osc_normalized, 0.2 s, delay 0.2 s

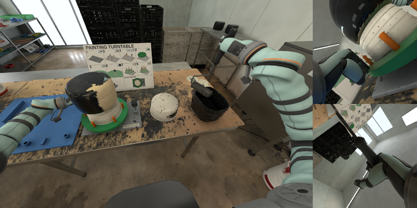R 527 -364 1244, 86 -51 4, 50 86 14, 9, tips 13 12 105, 16 34 55, 5 33 54. L 616 258 918, 24 -67 -71, -24 66 -71, 0, tips 18 -37 67, 14 -42 105, 5 -36 62. Base. Head -11 40. Camera 143 -16 1362, 66 -14 -74, -19 -98 2

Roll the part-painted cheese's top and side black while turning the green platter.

[-0.014, -0.120, -0.097, 0.020, 0.023, -0.054, 0.70, 0.000, 0.000, 0.000, 0.000, 0.000, 0.000, 0.000, 0.000, 0.000, 0.000, 0.000, 0.000, 0.000, 0.000, 0.000, 1.00, 0.000, 0.000, 0.000, 0.000, 0.000, 0.000, 0.000, 0.000, 0.000, 0.000, 0.000, 0.000, 0.000, 0.000]
